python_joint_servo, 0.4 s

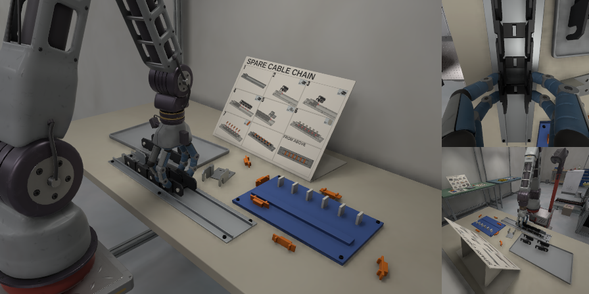R joints -13 16 138 -1 26 12, 640 76 886, 0 0 -100, 100 1 0, 50, tips 18 -33 146, 18 33 146, -18 33 146, -18 -33 146. Torso joints 378. Base. Camera 154 -574 1341, 64 64 -42, 71 -70 3
arm.servo_j([-0.218, 0.271, 2.412, -0.009, 0.460, 0.213])
arm.gripper.move(0.050)
arm.move_thumb(0.018, -0.033, 0.146)
arm.move_index(0.018, 0.033, 0.146)
arm.move_middle(-0.018, 0.033, 0.146)
arm.move_ring(-0.018, -0.033, 0.146)
torso.move(0.378)
base.move(0.000, 0.000, 0.000)

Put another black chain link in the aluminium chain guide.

arm.servo_j([-0.214, 0.299, 2.415, 0.006, 0.433, 0.195])
arm.gripper.move(0.035)
arm.move_thumb(0.018, -0.014, 0.141)
arm.move_index(0.018, 0.004, 0.137)
arm.move_middle(-0.018, 0.002, 0.136)
arm.move_ring(-0.018, -0.004, 0.138)
